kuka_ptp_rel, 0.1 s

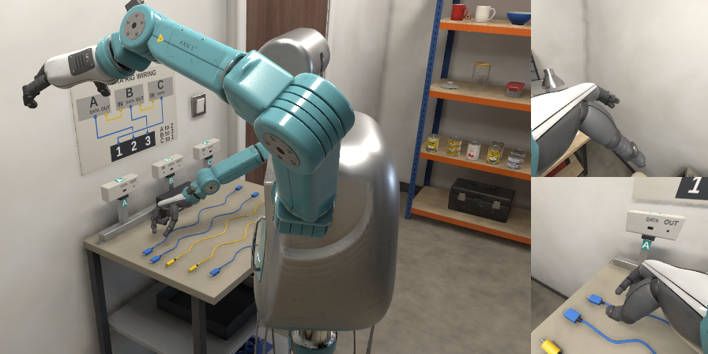R joints 23 65 -48 91 48 -16 69, 493 -359 57, 22 54 -81, 93 -37 0, 15, tips 15 26 124, 15 68 125, 6 44 74. L joints 8 133 32 110 116 -47 95, 450 221 649, 41 -65 -64, -85 -52 -1, 96, tips 15 12 123, 21 -106 124, 4 -106 125. Torso joints 388. Base. Camera 56 1023 860, 7 -92 -39, -100 -8 2

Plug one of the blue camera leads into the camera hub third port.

R: GRIP(15.5)
